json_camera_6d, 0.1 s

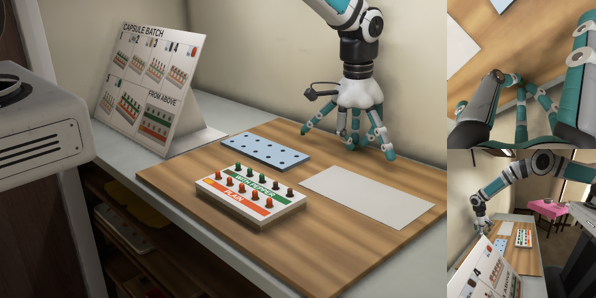R 289 -16 987, 8 91 41, 78 -31 54, 17, tips 0 -16 146, 111 -36 130, 10 13 146, -10 13 146, -112 -36 130. Base. Camera 451, -8 -91 -41
{"arm": {"position": [0.289, -0.016, 0.987], "rotation": [-0.616, -0.280, 0.736, 0.783, -0.312, 0.537], "gripper": 0.017, "thumb": [0.000, -0.016, 0.146], "index": [0.111, -0.036, 0.130], "middle": [0.010, 0.013, 0.146], "ring": [-0.010, 0.013, 0.146], "little": [-0.112, -0.036, 0.130]}, "base": [0.000, 0.000, 0.000]}

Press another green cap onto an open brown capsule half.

{"arm": {"position": [0.289, -0.010, 0.990], "rotation": [-0.616, -0.280, 0.736, 0.783, -0.313, 0.537], "gripper": 0.015, "thumb": [0.000, -0.014, 0.145], "index": [0.111, -0.036, 0.129], "middle": [0.009, 0.011, 0.145], "ring": [-0.009, 0.011, 0.145], "little": [-0.111, -0.036, 0.130]}, "base": [0.000, 0.000, 0.000]}
